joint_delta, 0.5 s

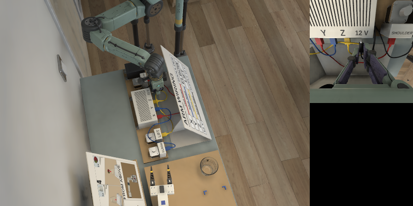R joints 40 103 -80 111 107 -93 -44, 651 143 87, -2 4 -100, -89 -45 0, 11. Torso joints 571. Base. Camera 1357 334 1504, -40 -12 -91, -23 97 -2

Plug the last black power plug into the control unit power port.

R496494466517468519516489 T501 B500500500
